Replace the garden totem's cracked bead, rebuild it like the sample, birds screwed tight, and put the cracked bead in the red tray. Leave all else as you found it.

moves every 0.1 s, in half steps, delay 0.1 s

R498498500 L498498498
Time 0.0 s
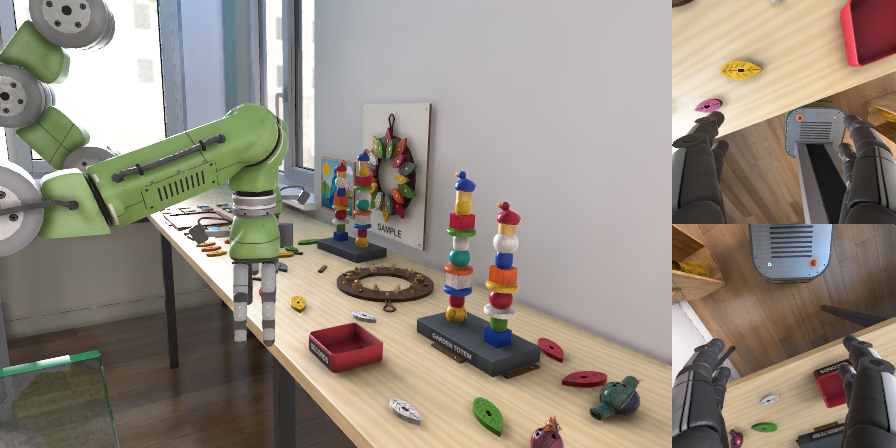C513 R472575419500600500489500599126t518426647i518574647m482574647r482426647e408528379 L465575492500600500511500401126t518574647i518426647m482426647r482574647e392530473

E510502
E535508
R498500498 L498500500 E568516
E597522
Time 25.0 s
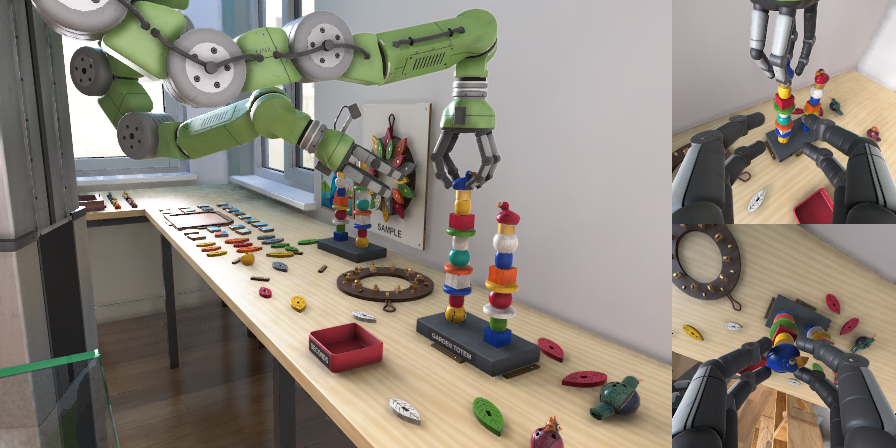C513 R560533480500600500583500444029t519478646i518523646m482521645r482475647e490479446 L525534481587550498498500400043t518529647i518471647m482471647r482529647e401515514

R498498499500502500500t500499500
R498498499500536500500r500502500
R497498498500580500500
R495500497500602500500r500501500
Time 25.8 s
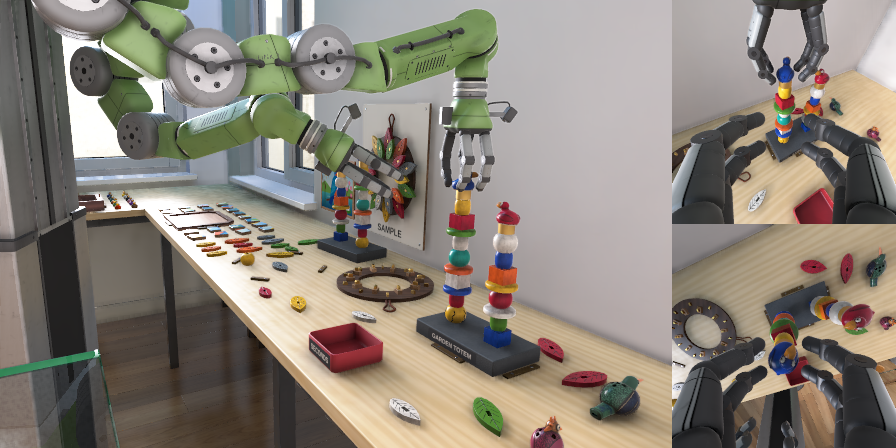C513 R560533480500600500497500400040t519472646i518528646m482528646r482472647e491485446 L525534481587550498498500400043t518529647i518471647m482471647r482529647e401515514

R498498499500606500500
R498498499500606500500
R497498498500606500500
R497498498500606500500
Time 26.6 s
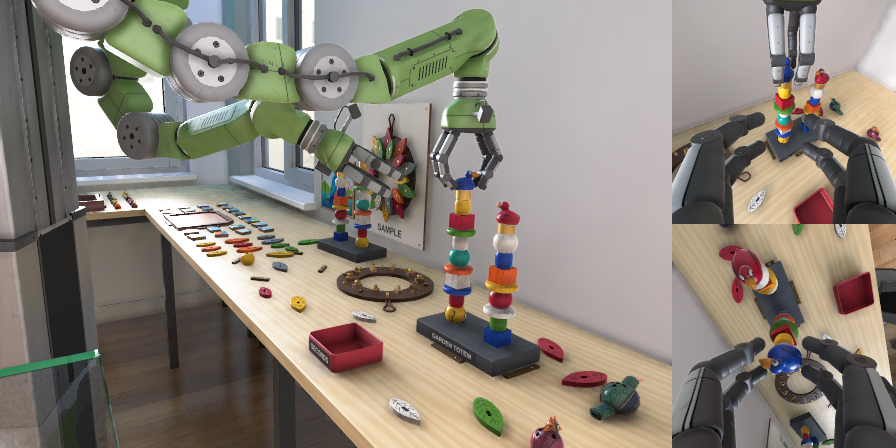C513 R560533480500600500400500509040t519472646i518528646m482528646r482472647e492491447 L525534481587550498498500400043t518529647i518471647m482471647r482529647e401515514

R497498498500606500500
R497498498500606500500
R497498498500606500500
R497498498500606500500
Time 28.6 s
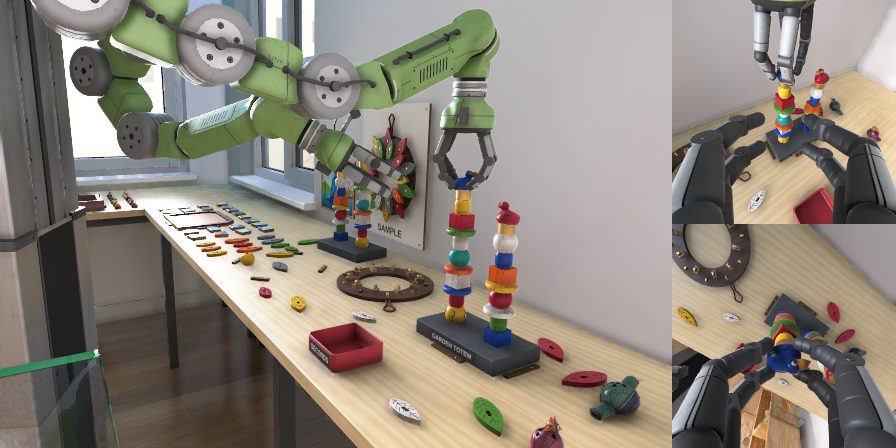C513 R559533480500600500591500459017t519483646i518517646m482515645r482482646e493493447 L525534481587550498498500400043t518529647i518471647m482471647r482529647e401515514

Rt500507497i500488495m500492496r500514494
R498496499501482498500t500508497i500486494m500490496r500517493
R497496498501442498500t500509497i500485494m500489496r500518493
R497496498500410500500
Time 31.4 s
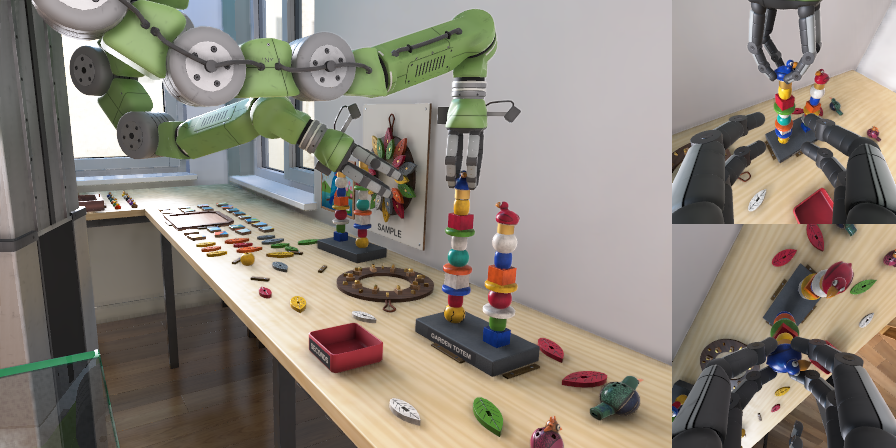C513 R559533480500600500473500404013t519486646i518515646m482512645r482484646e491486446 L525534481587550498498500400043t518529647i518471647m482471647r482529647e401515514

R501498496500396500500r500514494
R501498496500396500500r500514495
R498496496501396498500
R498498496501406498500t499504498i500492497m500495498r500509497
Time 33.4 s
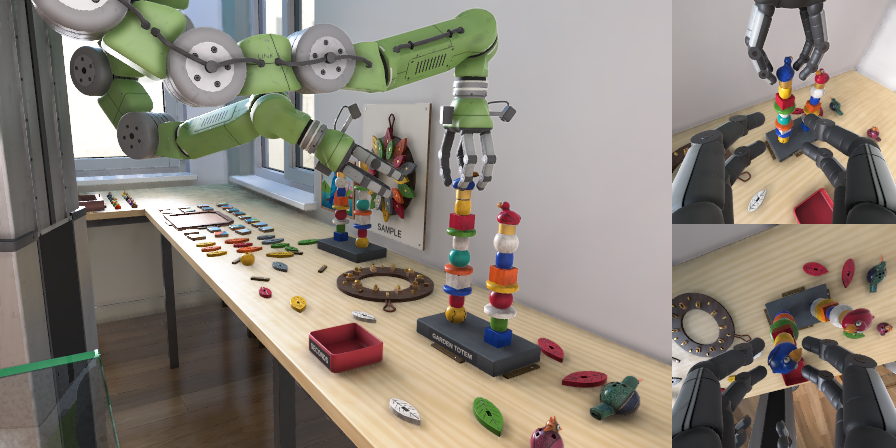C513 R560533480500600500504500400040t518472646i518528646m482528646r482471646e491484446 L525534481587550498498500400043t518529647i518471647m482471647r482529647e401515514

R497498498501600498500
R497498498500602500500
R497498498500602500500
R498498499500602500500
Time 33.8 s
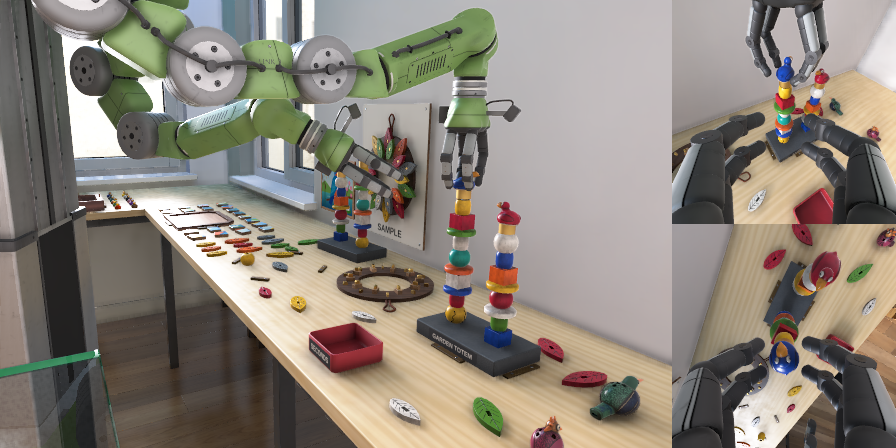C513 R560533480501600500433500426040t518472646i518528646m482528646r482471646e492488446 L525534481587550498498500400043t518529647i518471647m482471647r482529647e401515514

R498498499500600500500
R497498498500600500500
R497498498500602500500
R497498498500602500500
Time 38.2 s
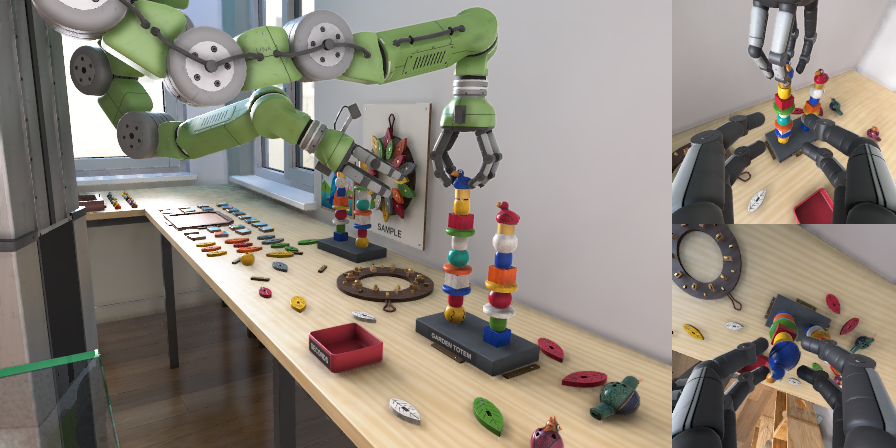C513 R559533480500600500583500445036t519475646i518528646m482524645r482474646e491479446 L525534481587550498498500400043t518529647i518471647m482471647r482529647e401515514

Rt500498500m500503501r500498500
hold
R498498496t500499500
Rm500501500
R497498498500514500500
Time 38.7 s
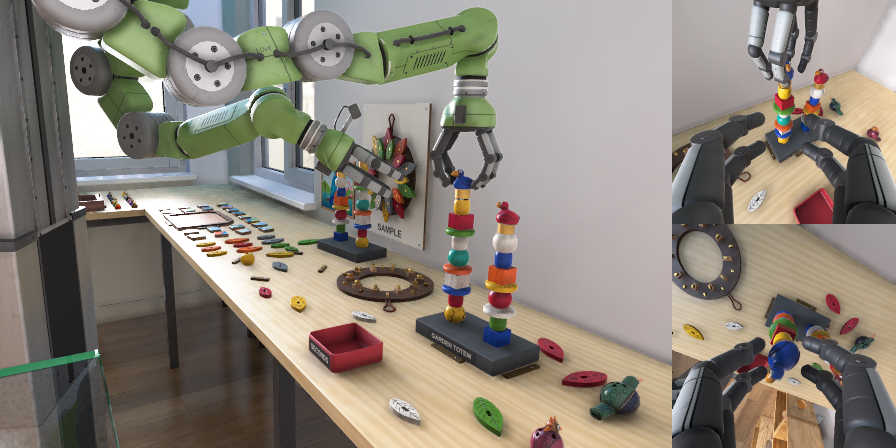C513 R560533480500600500583500445040t519472646i518528647m482528646r482472646e491479446 L525534481587550498498500400043t518529647i518471647m482471647r482529647e401515514

R497498498500554500500
R497498498500590500500
R498500499501604498500
R498500499500606500500
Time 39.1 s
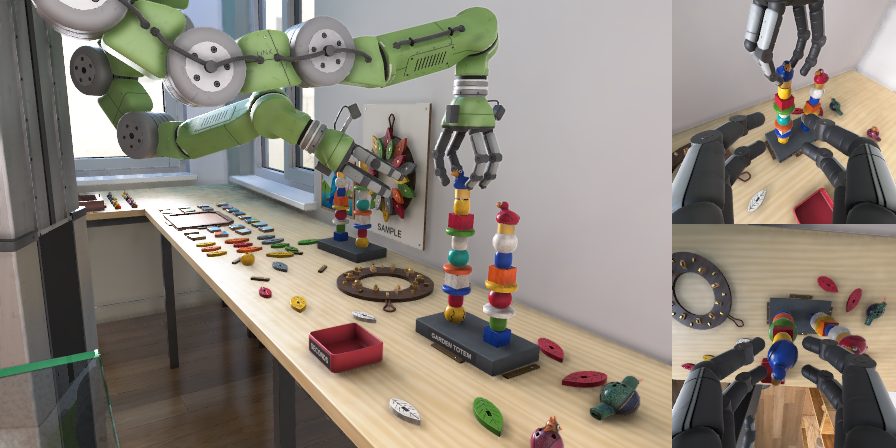C513 R560532480500600500539500408040t519472646i518528647m482528646r482472646e491483446 L525534481587550498498500400043t518529647i518471647m482471647r482529647e401515514

R497500498500606500500
R497498498500608500500
R496498499500606500500
R497498498500606500500
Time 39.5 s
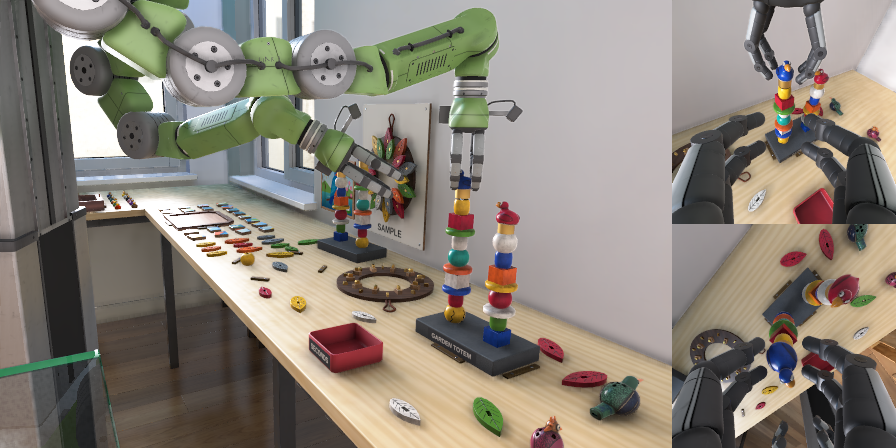C513 R560533480500600500469500405040t519472646i518528647m482528646r482472646e491486446 L525534481587550498498500400043t518529647i518471647m482471647r482529647e401515514

R497498498500606500500
R497498498500606500500
R497498498500606500500
R497498498500606500500
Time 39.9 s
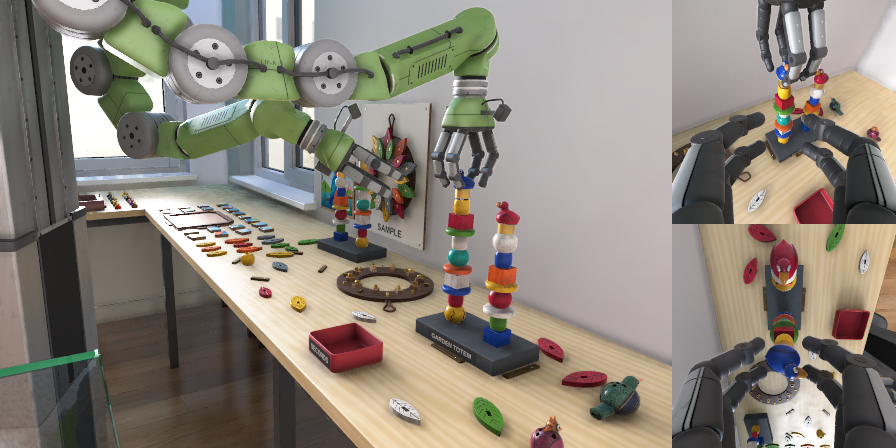C513 R560533480500600500406500466040t519472646i518528647m482528646r482472646e492489446 L525534481587550498498500400043t518529647i518471647m482471647r482529647e401515514

R498498499500606500500
R497498498500608500500
R497498498500606500500
R497498498500606500500
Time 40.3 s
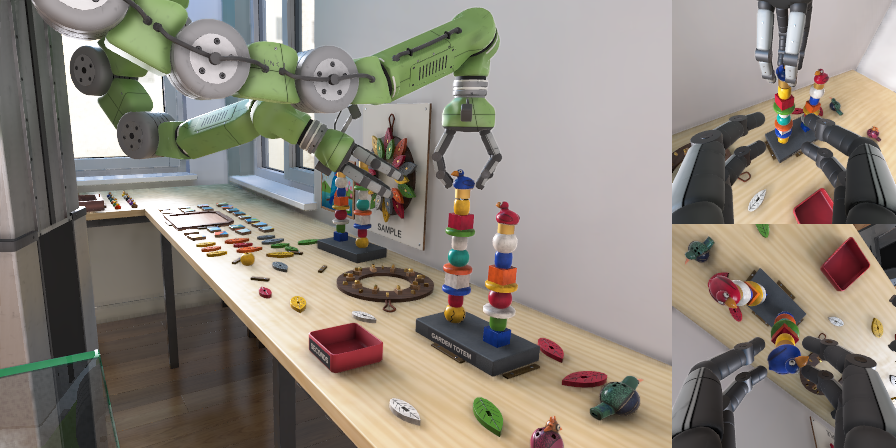C513 R560533480500600500407500536040t519472646i518528647m482528646r482472646e493491447 L525534481587550498498500400043t518529647i518471647m482471647r482529647e401515514

R497498498500606500500
R497500498500606500500
R497498498500606500500
R497498498500606500500
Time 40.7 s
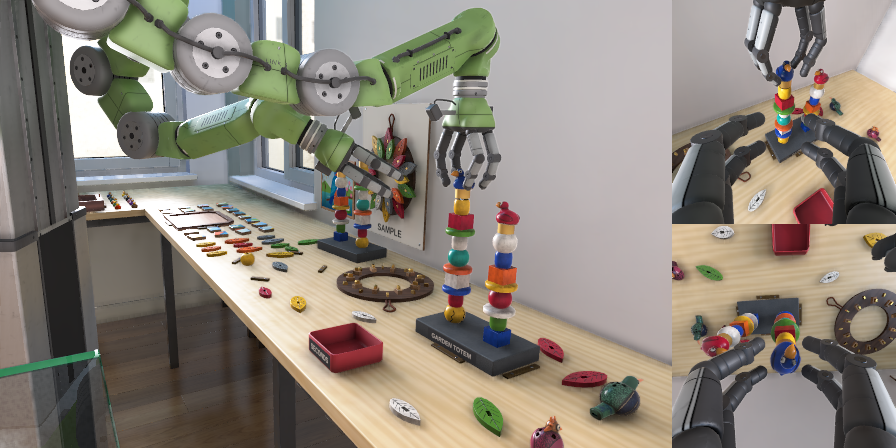C513 R560533480500600500462500592040t519472646i518528647m482528646r482472646e493492447 L525534481587550498498500400043t518529647i518471647m482471647r482529647e401515514

R497498498501608498500
R497498498501608498500
R497500498502606501500
R497498498502606501500
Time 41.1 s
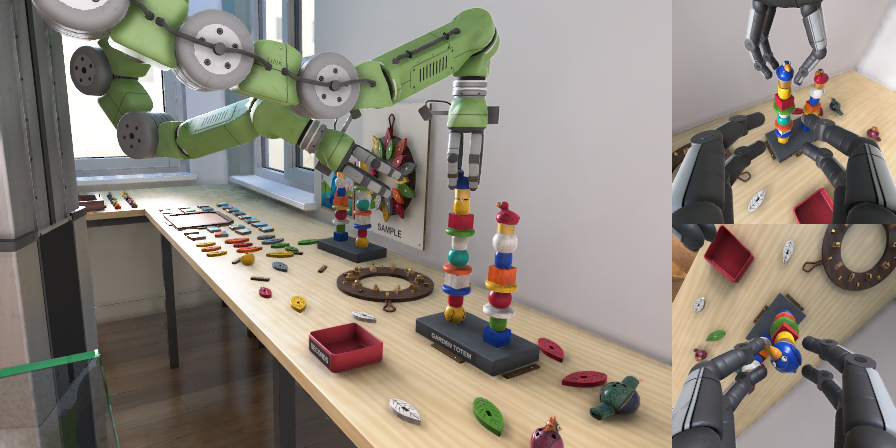C513 R560533480500600500541500591040t519472646i518528647m482528646r482472646e493493447 L525534481587550498498500400043t518529647i518471647m482471647r482529647e401515514

R497498498500606500500
R497498498500606500500
R497496498501608498500
R497498498501608498500t500503500i500496500m500496500r500503500
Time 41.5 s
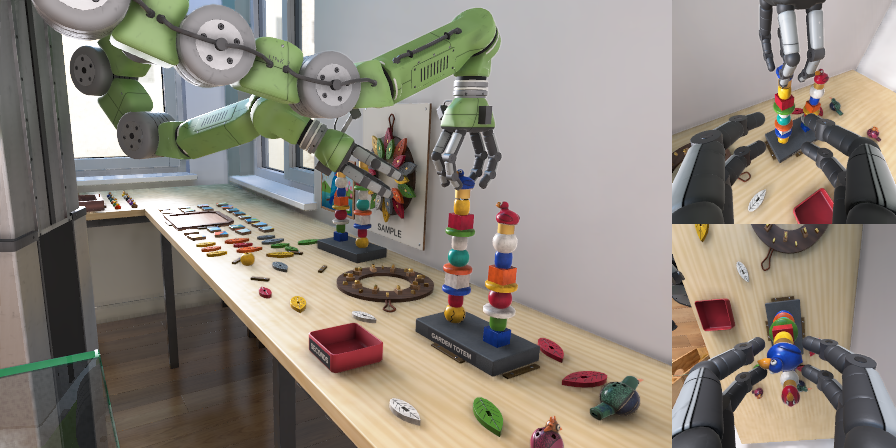C513 R560532480500600500597500522040t519472646i518528647m482528646r482472646e493493447 L525534481587550498498500400043t518529647i518471647m482471647r482529647e401515514

R497500498500606500500t500509500i500490500m500491500r500509500
R497498498500592500500t500511500i500488500m500488500r500512500
R497496498500552500500t500510500i500490500m500489500r500511500
R497498498500516500500t500501499i500496498m500497499r500503499
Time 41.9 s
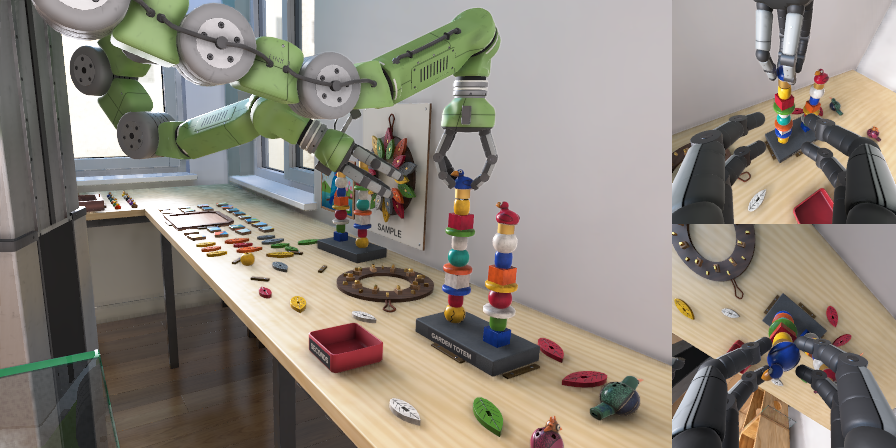C513 R560533480500600500593500463023t519482646i518520647m482519647r482480647e493493447 L525534481587550498498500400043t518529647i518471647m482471647r482529647e401515514

Rt500503497i500490495m500493496r500507496
Rt500507496i500484493m500489494r500513494
R495496497500488500500t500509496i500482492m500487494r500515493
R495494497500448500500m500490496
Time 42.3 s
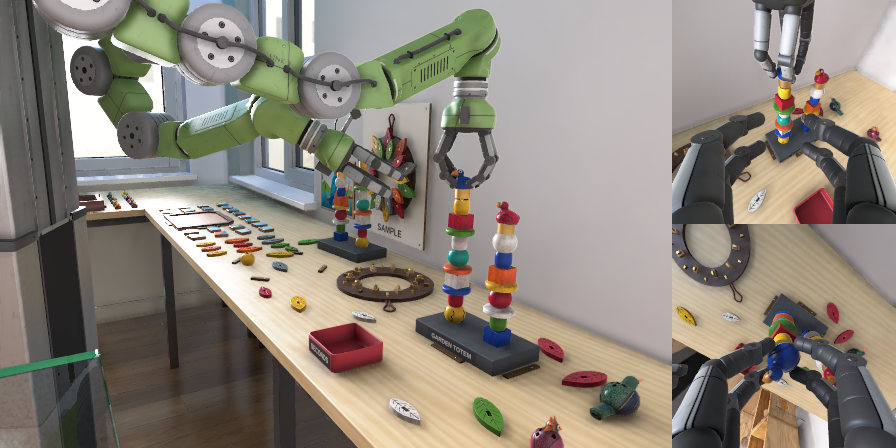C513 R560533480500600500593500463018t519484644i518519646m482513644r482483645e493493447 L525534481587550498498500400043t518529647i518471647m482471647r482529647e401515514

R495494497501410498500i500482493m500492497
R495494497501398498500
R496492495500396500500
R496492495500394500500r500514495
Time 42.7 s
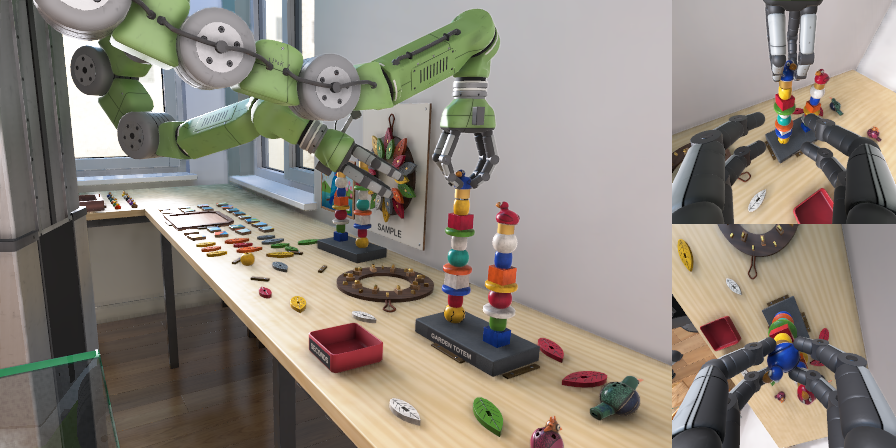C513 R560533480500600500597500525018t519485644i518518646m482512644r482483645e493493447 L525534481587550498498500400043t518529647i518471647m482471647r482529647e401515514

R498492496500396500500
R498492496500396500500
R496490495501396498500
R496490495501396498500
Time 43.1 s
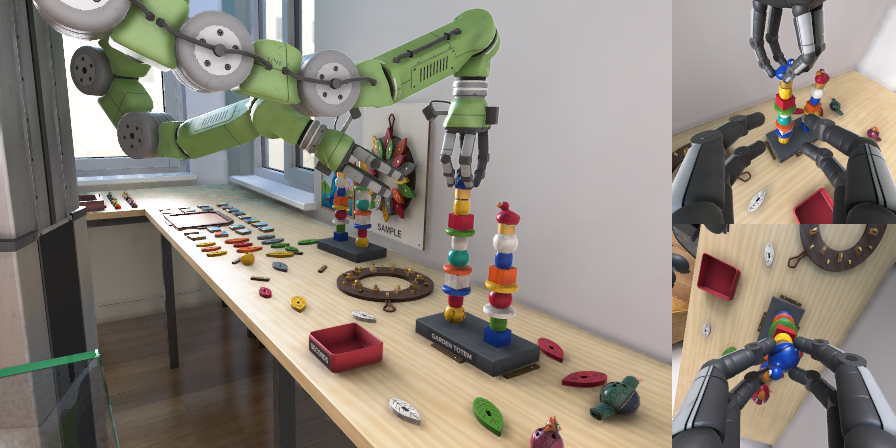C513 R559533480500600500541500591018t519485644i518519646m482512644r482483645e493492447 L525534481587550498498500400043t518529647i518471647m482471647r482529647e401515514

R499490494500394500500e504496501 Le503500499
R498488496500394500500r500514494e506496502
R498488496500396500500e504492501
R495496497500396500500
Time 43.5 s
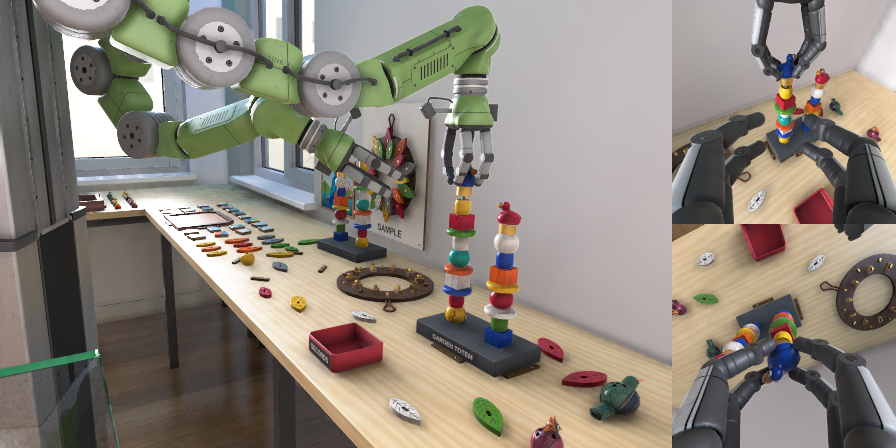C513 R560532480500600500473500596017t519485644i518518646m482512644r482483645e493492447 L525534481587550498498500400043t518529647i518471647m482471647r482529647e401515514

R497498498500396500500
R497500498500396500500
R497500498500396500500
R497498498500396500500t499506498
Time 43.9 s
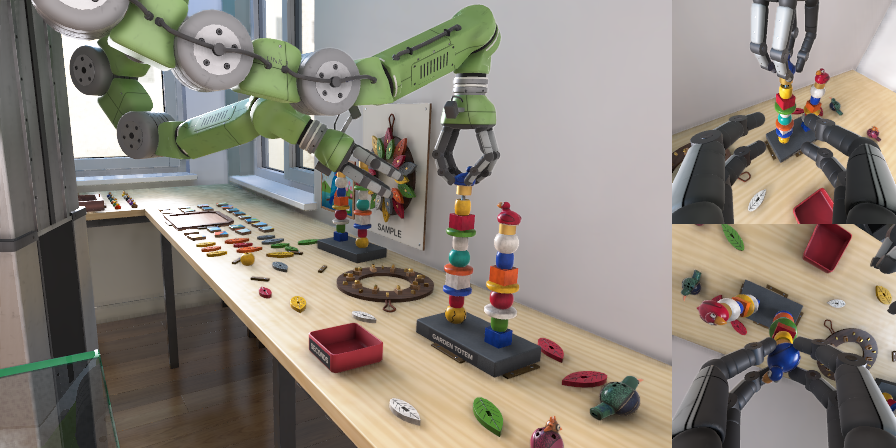C513 R559532479500600500408500539017t519485644i518518646m482512644r482483645e493491447 L525534481587550498498500400043t518529647i518471647m482471647r482529647e401515514

R498496499501396498500
R498498499501396498500
R498498499498396499500
R496496499498396499500
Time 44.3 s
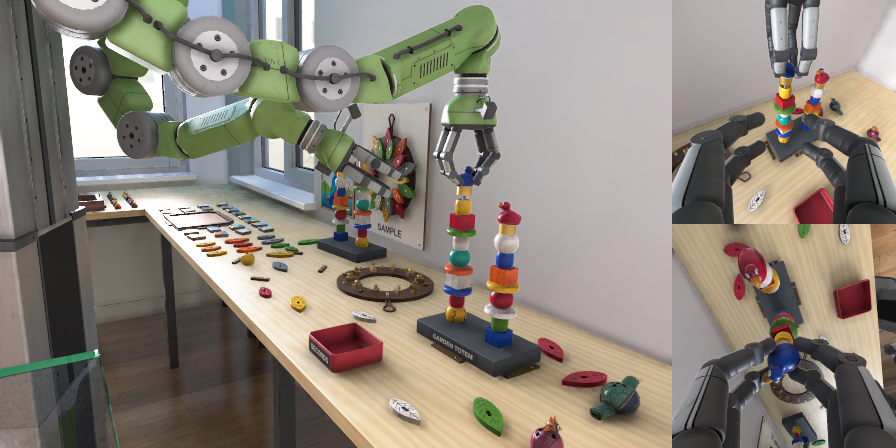C513 R560532479500600500408500462017t518485645i518518646m482512644r482483645e493490447 L525534481587550498498500400043t518529647i518471647m482471647r482529647e401515514

R497498498500396500500m500493497
R497498498500394500500
R496498499501408498500
R496498499501448498500
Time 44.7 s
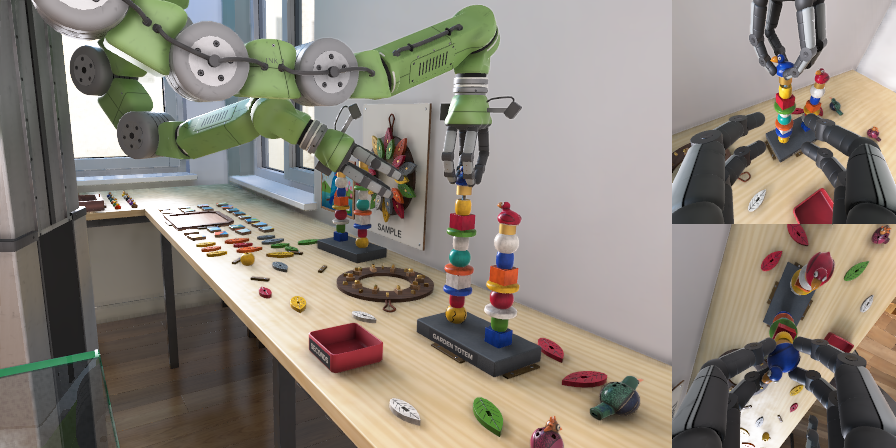C513 R560532479500600500453500412017t518484645i518518646m482512644r482483645e492488447 L525534481587550498498500400043t518529647i518471647m482471647r482529647e401515514

Re500480500
Rt500506498i500484494m500494498r500513495e501480498
Rt500502499i500489496m500499500r500508497
Rt500503499i500488496r500509497
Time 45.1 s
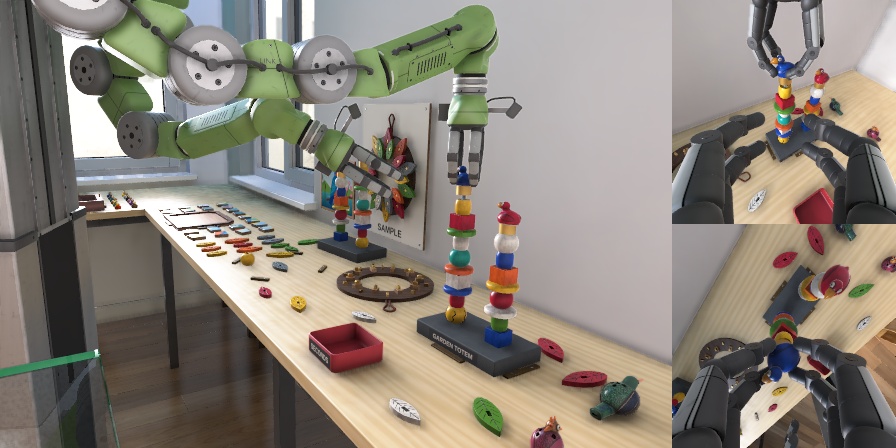C513 R560532479501600500466500406018t519484645i518518646m482513644r482483645e492487446 L525534481587550498498500400043t518529647i518471647m482471647r482529647e401515514

R497492498i500489496 Le501488498
R497476498t500503499r500509497
R497464486
R496460456
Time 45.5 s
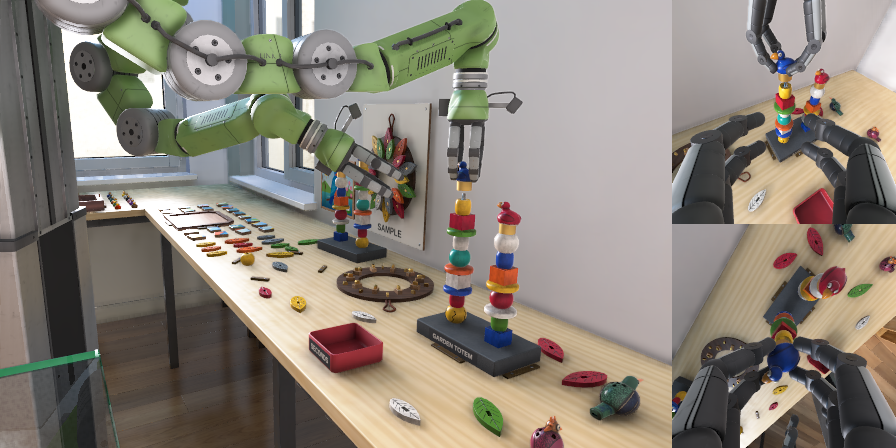C513 R560528479501600500466500406018t519484645i518518646m482513644r482482645e492485446 L525534481587550498498500400043t518529647i518471647m482471647r482529647e401513514

R496462425502502501500i500488496m500497499r500510496
R496478403t499505498i500486494m500495498r500512495
R495492393499502502500t499506497i500484493m500493497r500514494
R495498390t500507497i500483493m500492497r500515494
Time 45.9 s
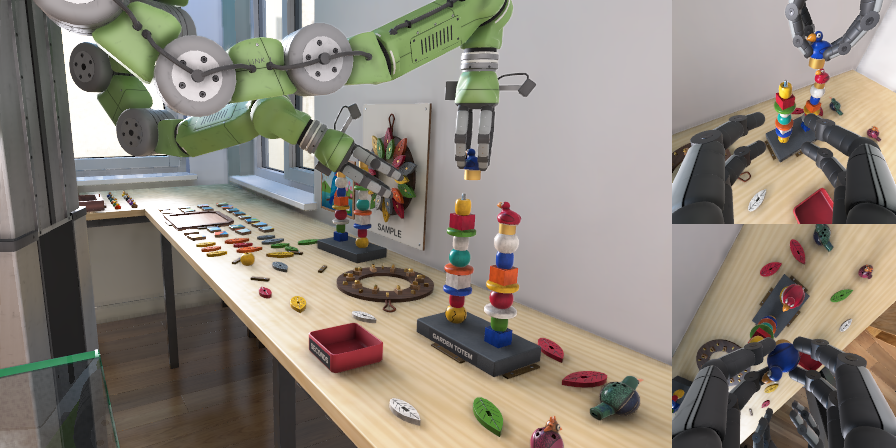C513 R559523460501600501465501406017t518484644i518518645m482513644r482483645e490485435 L525534481587550498498500400043t518529647i518471647m482471647r482529647e401513514

R496498391499502502500m500493497
R495500393499504502500
R495500393m500494498 L501500498500498500500
R495498393e484480448 L516502491500490500500e532516485
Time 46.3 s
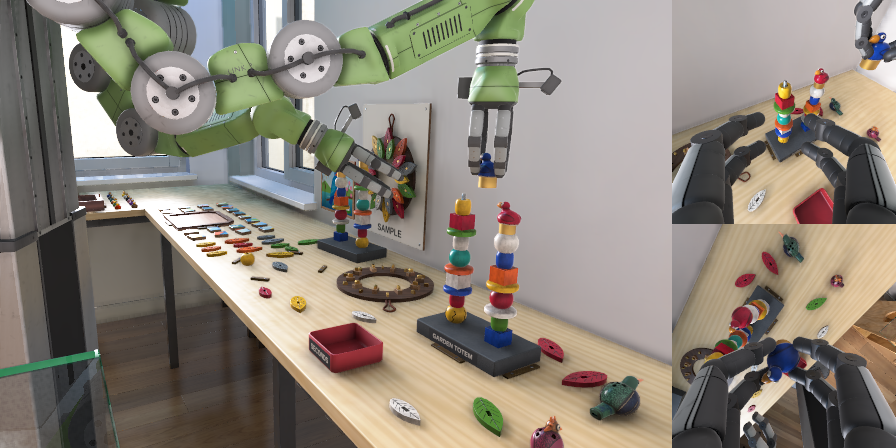C513 R559523439500600500463501407017t519485644i518518645m482512644r482483645e487486426 L525534481587550498498500400043t518529647i518471647m482471647r482529647e401513514

R495498393500502500500 L533504484500480500500
R497500394500504500500 L542504480500472500500
R497500394 L543506479499468502500
R496500396497502501500 L543504479500464500500
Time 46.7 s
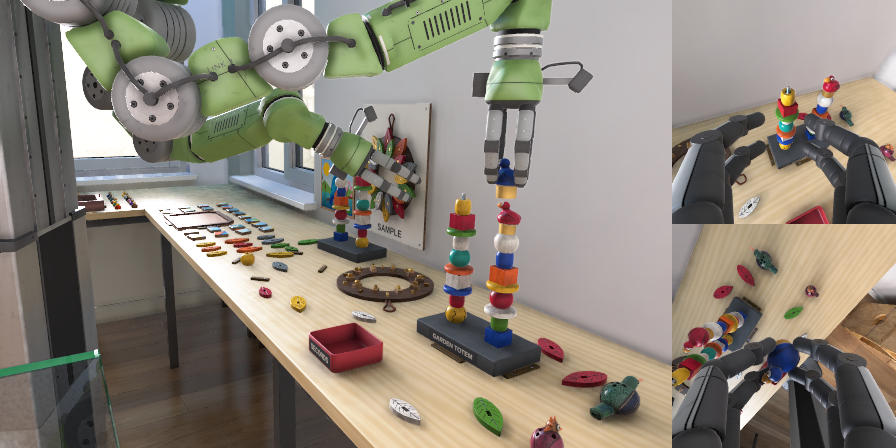C513 R558523415500600501461501408017t519485644i518518645m482512644r482483645e485484414 L533535478586550513514500401043t518529647i518471647m482471647r482529647e411516509

R496498396497504501500 L541504482500464500500
R495498397 L540502484500466500500
R495498397500502500500 L543504486500466500500
R495496397 L551506493500464500500
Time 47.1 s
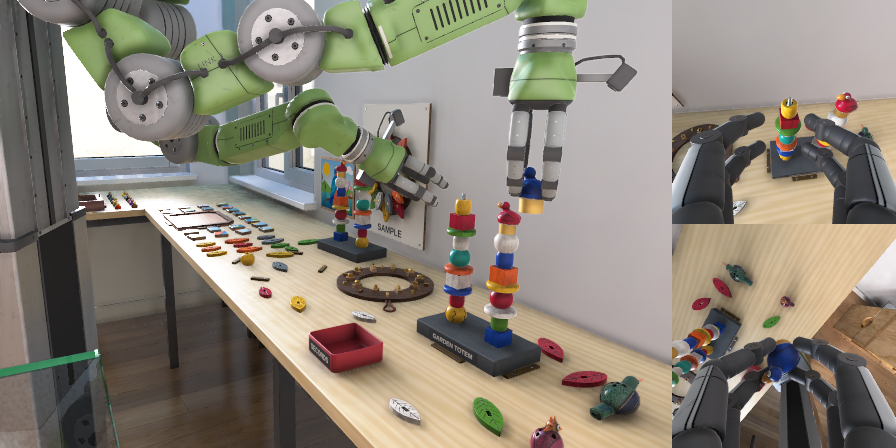C513 R558523389500600500459500409017t519485644i518518645m482512644r482483645e484482401 L544537474578550538544500410043t518529647i518471647m482471647r482529647e432515494

R496496398 L558508503498470499500
R497498401498502499500 L561510520498484499500
R495498415 L556512531t500496500i500504500m500504500r500496500
R493496439 L539508531500500500500t500491500i500510500m500510500r500490500
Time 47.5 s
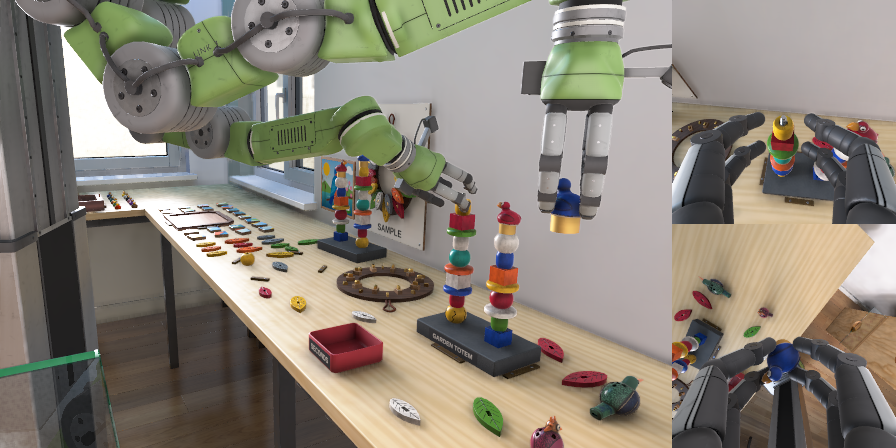C513 R558524369500600501458501409017t519485644i518518645m482512644r482483645e486480393 L556540476571550549557501418042t518529647i518471647m482471647r482529647e444512487

R493494464 L521502522t500488500i500512500m500512500r500488500
R494494484t499506498 L507500512i500508500m500508500r500492500
Lt500497499i500505498m500506498r500495498
Lt500496498i500508497m500510496r500490496
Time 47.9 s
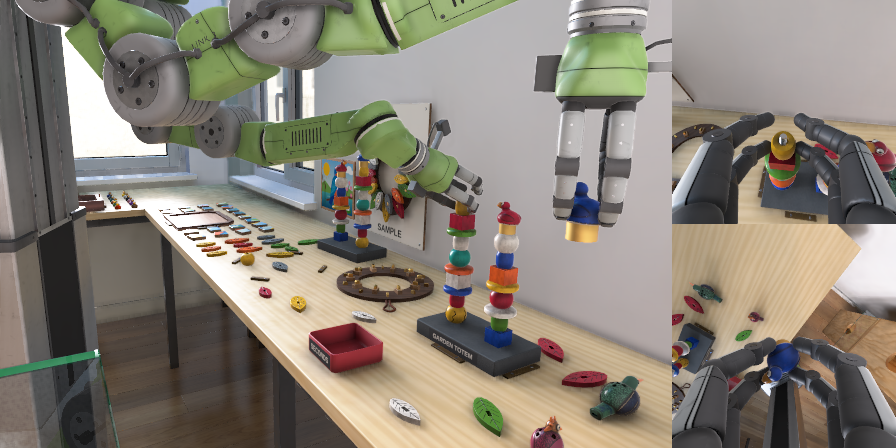C513 R557523362500600500458500409017t519484644i518518645m482512644r482483645e486479387 L560541480571550549557501418020t518517646i518482647m482479647r482521647e448512488

L501498503498500499500t500495497i500510496m500513495r500487495
L499498502
hold
hold
